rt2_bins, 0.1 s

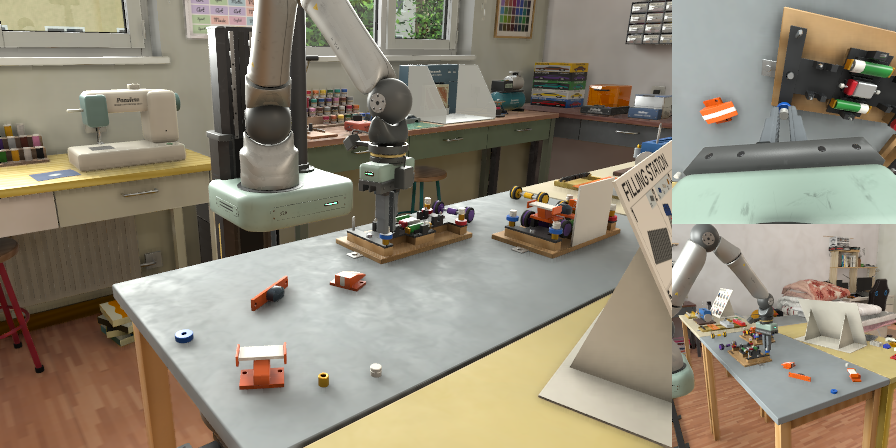R 489 -6 69, 0 0 -100, -26 96 0, 13. Camera 1189 -623 373, -77 56 -31, 58 81 0

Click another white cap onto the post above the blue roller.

0 128 128 128 128 128 128 200
